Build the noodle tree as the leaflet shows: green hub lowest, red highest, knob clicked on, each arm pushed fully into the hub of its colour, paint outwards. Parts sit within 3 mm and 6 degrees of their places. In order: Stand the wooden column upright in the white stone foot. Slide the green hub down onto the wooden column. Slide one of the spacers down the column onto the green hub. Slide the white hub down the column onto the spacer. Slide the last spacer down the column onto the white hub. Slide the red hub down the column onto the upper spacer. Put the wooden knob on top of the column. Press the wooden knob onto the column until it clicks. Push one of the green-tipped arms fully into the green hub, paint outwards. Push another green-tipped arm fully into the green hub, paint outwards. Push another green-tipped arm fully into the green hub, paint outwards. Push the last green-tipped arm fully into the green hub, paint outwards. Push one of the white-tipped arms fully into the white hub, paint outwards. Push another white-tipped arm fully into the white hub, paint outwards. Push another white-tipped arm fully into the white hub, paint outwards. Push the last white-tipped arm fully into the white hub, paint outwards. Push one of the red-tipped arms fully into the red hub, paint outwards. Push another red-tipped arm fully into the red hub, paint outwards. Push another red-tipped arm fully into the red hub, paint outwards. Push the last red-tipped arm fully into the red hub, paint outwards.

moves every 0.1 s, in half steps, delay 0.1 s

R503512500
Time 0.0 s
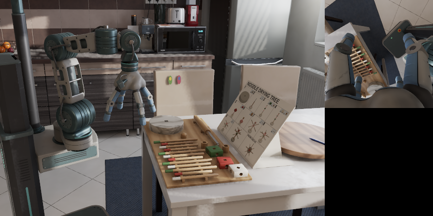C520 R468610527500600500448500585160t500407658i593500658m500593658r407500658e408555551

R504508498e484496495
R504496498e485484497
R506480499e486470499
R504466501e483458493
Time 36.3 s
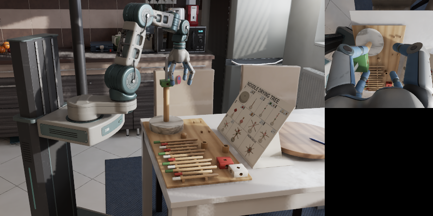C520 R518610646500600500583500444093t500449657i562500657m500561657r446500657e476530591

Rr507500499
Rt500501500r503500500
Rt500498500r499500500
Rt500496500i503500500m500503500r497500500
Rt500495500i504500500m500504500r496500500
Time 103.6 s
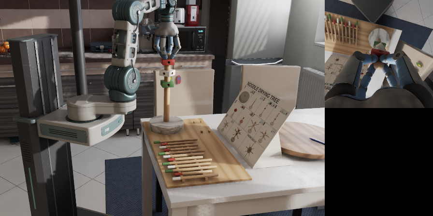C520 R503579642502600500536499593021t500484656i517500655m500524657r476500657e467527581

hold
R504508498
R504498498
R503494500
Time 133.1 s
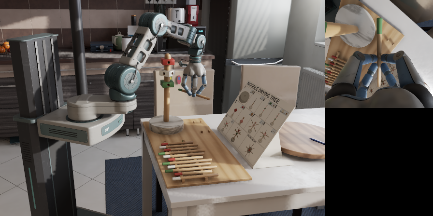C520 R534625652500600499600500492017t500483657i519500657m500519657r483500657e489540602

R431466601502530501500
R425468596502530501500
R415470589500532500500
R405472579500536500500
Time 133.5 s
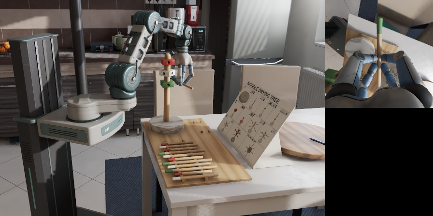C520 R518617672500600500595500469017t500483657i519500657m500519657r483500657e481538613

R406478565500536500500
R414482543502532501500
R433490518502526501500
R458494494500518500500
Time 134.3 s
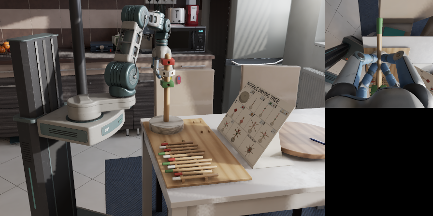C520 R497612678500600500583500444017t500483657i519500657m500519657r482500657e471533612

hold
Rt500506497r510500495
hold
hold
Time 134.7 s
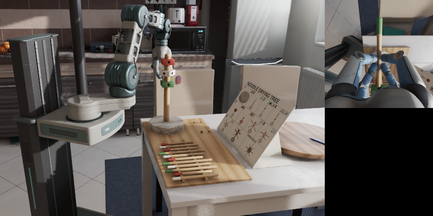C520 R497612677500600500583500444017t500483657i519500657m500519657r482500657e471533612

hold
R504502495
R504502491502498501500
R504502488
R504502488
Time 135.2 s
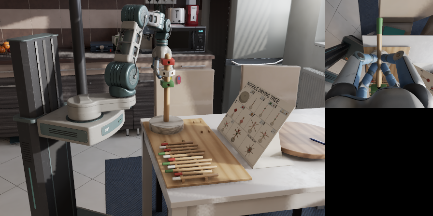C520 R497612676500600500583500445017t500483657i519500657m500519657r482500657e471532611

R504502488
R504502488
R505502486
R505502489
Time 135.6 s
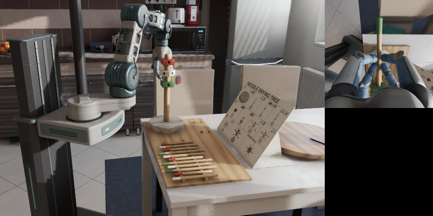C520 R497612674500600500583500445017t500483657i519500657m500519657r482500657e471532608

R505502489
R505502489
R504502488
R504502488
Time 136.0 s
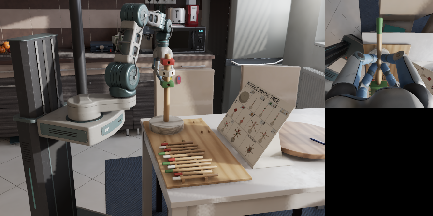C520 R498612671500600500583500445017t500483657i519500657m500519657r482500657e471531606

hold
hold
hold
hold
Rt500505498
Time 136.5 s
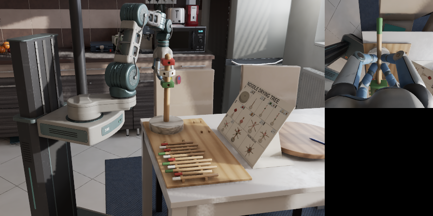C520 R498612670500600500583500445018t500482657i520500657m500519657r482500657e471531606

Rt500502499i495500498m500495498r505500498
Rt500499500i501500500m500501500r499500500
Rt500498500i503500500m500502500r498500500
Rt500496500i504500500m500504500r496500500
Rt500493500i506500500m500506500r493500500
Rt500493500i506500500m500507500r492500500
Rt500496500i502500500m500503500r495500500
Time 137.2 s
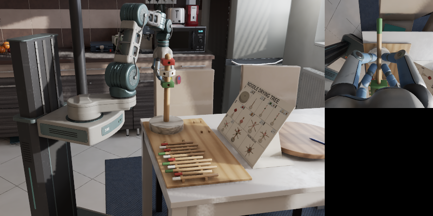C520 R498612670500600500583500445029t500476657i525500657m500524657r477500658e471531606

Rt500499500r499500500
R503494500
R503482500
R509468501
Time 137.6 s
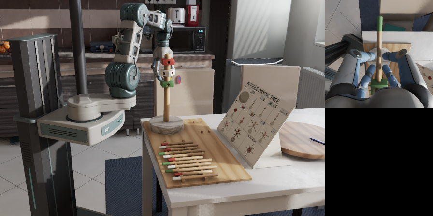C520 R498611670500600500583500445033t500474657i526500657m500526657r474500657e471531605

R516460505
R540466510500502500500
R568482515
R591504507
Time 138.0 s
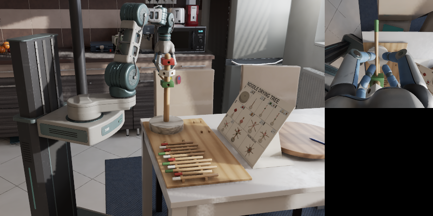C520 R504603672500600501583500444033t500474657i526500657m500526657r474500657e474532608

R602522496
R601534470
R591542443500498500500
R574546415
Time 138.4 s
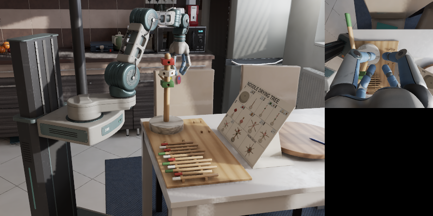C520 R524607668499600500583501444033t500474657i526500657m500526657r474500657e484537610

R558548396501496498500
R539548385
R524546379498500499500
R510544378498502499500
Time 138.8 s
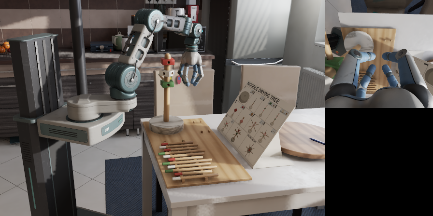C520 R534617646500600500584500446033t500474657i526500657m500526657r474500657e486535596

R500544378500504500500e470478419
R491546377
R485548378
R479548380500502500500
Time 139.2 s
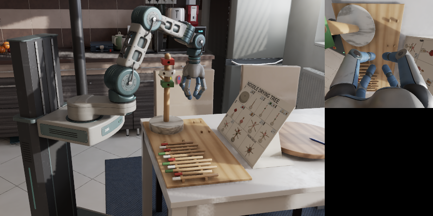C520 R533626620500600500583500445033t500474657i526500657m500526657r474500657e483532579

R475548382
R471546380
R470546382
R470546382
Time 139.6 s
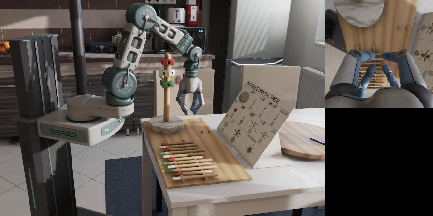C520 R527636595501600501583500444033t500474657i526500657m500526657r474500657e478530566

R472548383
R474552397499500502500
R479558417
R487554446
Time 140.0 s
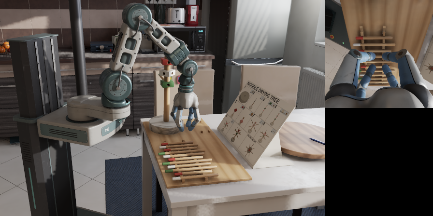C520 R521646572500600501583500444033t500474657i526500657m500526657r474500657e478530556

R496544475
R503528492
R503514500
hold
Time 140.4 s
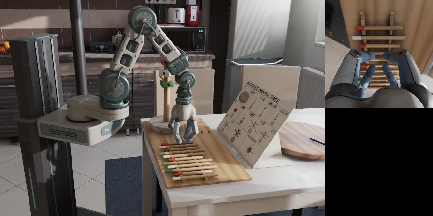C520 R520654567500600500583500444033t500474657i526500657m500526657r474500657e482532556

hold
Rt500501500i499500500m500499500r501500500
Ri497500499m500497499r503500499
Rt500505498i492500497m500492497r508500497
Rt500502499i497500499m500497499r503500499
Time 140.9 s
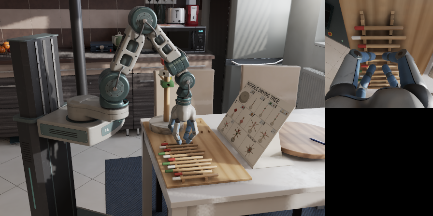C520 R519654567500600500583500444031t500475657i524500657m500525657r476500657e481532556

Rt500505498i493500497m500493497r507500497
Rt500500501i500500501m500500501r500500501
Rt500503499i495500498m500495498r505500498
R503510500t500497501i504500502m500504502r496500502
R504522501t500498501i504500502m500504502r495500502
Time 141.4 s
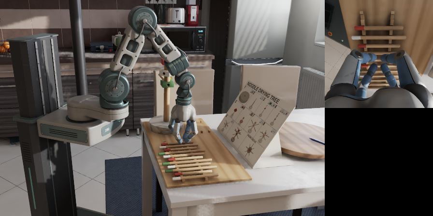C520 R519654567500600500583500444021t500479656i518500655m500519655r482500655e482532556

R504540501
R504556501r497500501
R503556500
R504544501
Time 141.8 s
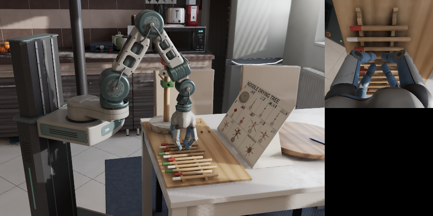C520 R519664567499600500583501444027t500477657i523500657m500523657r477500657e490537558

R503530500
R503524500
R504520498
hold
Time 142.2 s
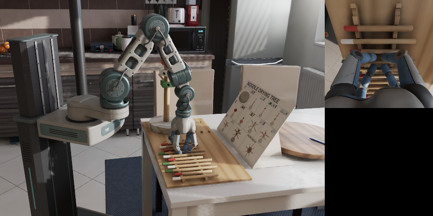C520 R520668567500600500583500444023t500479656i521500657m500521656r479500656e494540559

Rt500498502i503500501m500504502r497500502
Rt500497502r496500502
Rm500505502r495500502
Rt500496501i504500501m500506502r495500502
Rt500503501i498500502m500504502r501500502
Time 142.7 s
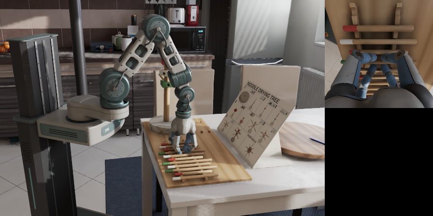C520 R520668567500600500583500444022t500479657i521500656m500520656r479500656e494540559

Ri498500501m500503501r502500501
Rt500499501i497500501r498500501
Rt500501498i498500498m500497499r503500498
Rt500505497i492500496m500492497r509500496
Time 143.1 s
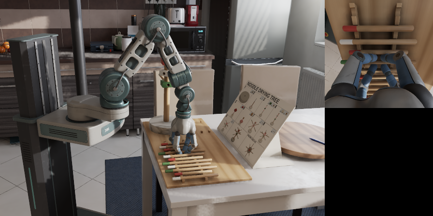C520 R520669567500600500583500444021t500480658i519500658m500520656r480500657e494540559

Rt500509495i487500492m500487494r514500493
Ri487500493
hold
R501502498t500507497
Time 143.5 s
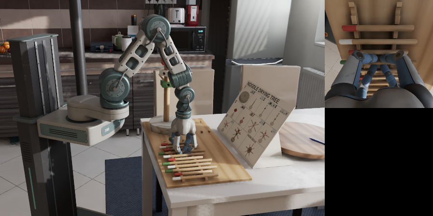C520 R520669567500600500583500444017t500482656i518500656m500518656r482500656e494540559

R501492498
R503480500500498500500
R505464504500494500500
R506454512500488500500
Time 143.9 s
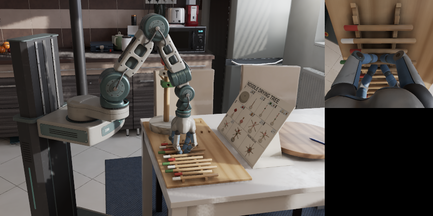C520 R520665567500600500583500445017t500482656i518500656m500518656r482500656e490537558

R512452528500472500500
R519454546499452502500
R526456563499432502500
R529458576499420502500
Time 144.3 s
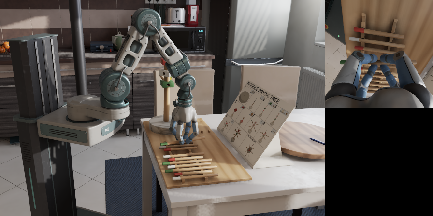C520 R522655574500600500595500469017t500482656i518500656m500518656r482500656e484533561

R527460582500414500500
R529458583500412500500
R530456584500410500500
R530456584500410500500
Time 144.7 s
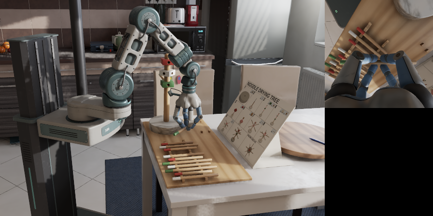C520 R527645591501600500595500531017t500482656i518500656m500518656r482500656e483533568

R530458584499412502500
R531458582499412502500
R531460582500410500500
R529460583500410500500
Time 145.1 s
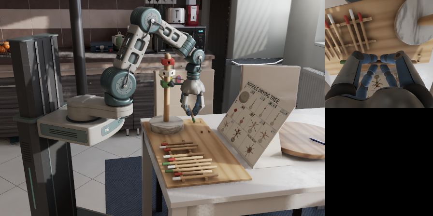C520 R533635609500600500556500583017t500482656i518500656m500518656r482500656e485534576

R527458584500412500500
R527458584500412500500
R529460583500410500500
R527460582500410500500
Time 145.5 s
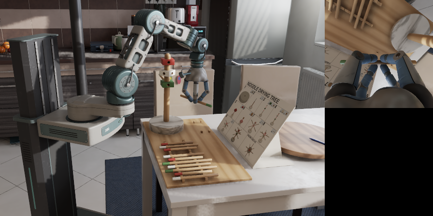C520 R539625626500600500494500600017t500482656i518500656m500518656r482500656e489538586

R529460583500412500500
R527460579500418500500
R519466569500428500500
R508474553501440498500
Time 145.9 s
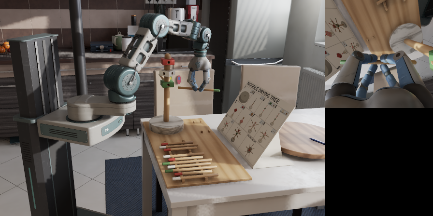C520 R544616643500600499436500577017t500482656i518500656m500518656r482500656e493542597

R492484534501458498500
R478490516500474500500
R475496507
R480500500
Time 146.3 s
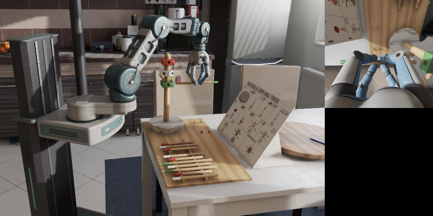C520 R541612650500600500417500556017t500482656i518500656m500518656r482500656e491542599

R491502499502500501500
R500504497
hold
hold
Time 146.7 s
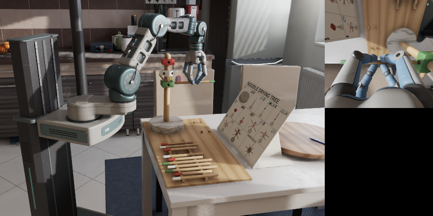C520 R538612649500600500417500556017t500482656i518500656m500518656r482500656e491541598

hold
R502502501
R497502500m499489494r513500493
R493500500500500497500m499489494
R491500499m499489494
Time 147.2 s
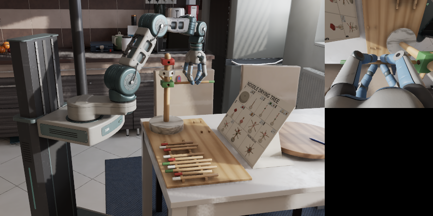C520 R538612649500600500417500556017t500482656i518500656m500518656r482500656e490540597

R491502499i489500495m499489495
R492504497m499489495
R492502497m499489495e480492490
R491502499m499489495
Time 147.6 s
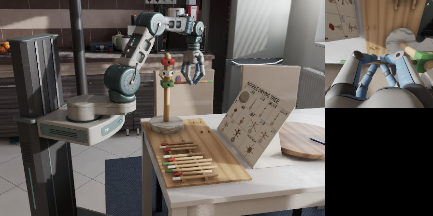C520 R535612649501600500417501556017t500482656i518500656m500518655r482500656e488539596

R491502499m499489495
R491502499m499489495
R491502499m499489495
R492502497i488500494m499489495
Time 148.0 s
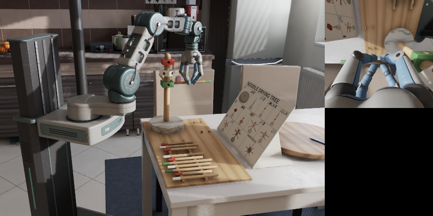C520 R533612648501600500417501556017t500482656i518500656m500518656r482500656e487539595

R491504499m499489495
R493504500m499489494
Rm499489494
R503502500m499489494r512500494
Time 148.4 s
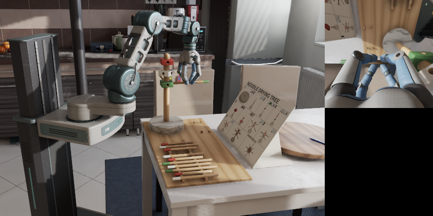C520 R531612648501600500417501556017t500482656i518500656m500518656r482500656e486538594

Rm499489495
Rm499489495
Rm499489495
Rt500505498i492500496m499492496r509500496
Rt500501500i498500499m500498499r502500499
Rt500499500i501500500m500501500r499500500
